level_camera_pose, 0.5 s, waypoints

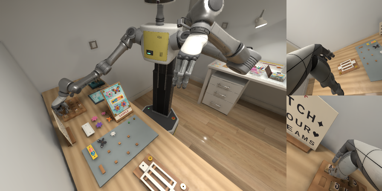R -630 649 621, 0 100 0, -75 0 -66, 10, tips 16 32 134, 16 69 136, 7 47 80, -11 43 71. L 142 238 409, 0 100 0, 52 0 85, 104, tips 9 10 133, 25 -112 135, 7 -113 135, -11 -113 131. Base. Camera 712, -3 63 78, 100 4 0
R343662405500600500425500434010t500500500i500500500m500500500r500500500 L535560352500600500552500585104t500500500i500500500m500500500r500500500 B500500500

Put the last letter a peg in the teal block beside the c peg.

R342663406500600501424500435009r500500499
